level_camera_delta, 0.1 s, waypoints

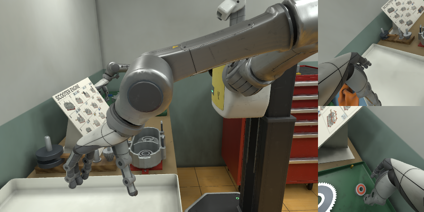R -395 384 1385, -1 100 0, -86 -1 -52, 36, tips 13 15 134, 16 87 135, 7 47 80, -11 43 71. L -116 274 383, 0 100 0, 94 0 -34, 104, tips 9 10 133, 25 -112 135, 6 -113 135, -11 -113 131. Base. Camera 1243, -1 30 96, 100 4 0

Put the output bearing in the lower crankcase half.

R500514500500503500499t500501500i500500500m500500500r500500499 L500500499 B500500501
